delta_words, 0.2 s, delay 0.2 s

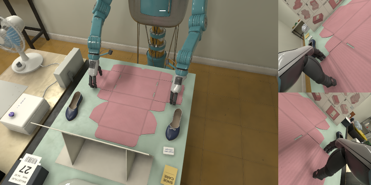R -270 830 778, 2 100 10, -28 10 -96, 80, tips 15 0 124, 21 95 125, 4 95 125. L 170 831 651, 3 100 9, 28 -9 96, 81, tips 15 1 124, 21 -95 125, 4 -95 125. Base. Camera 850, -2 78 63, 100 3 0

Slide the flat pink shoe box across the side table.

R right 21 down 2 away 74 tipaway 0 close 1t500500500i500500500m500500500 L right 22 down 2 away 73 tipaway 0 close 1t500500500i500500500m500500500 B500500500
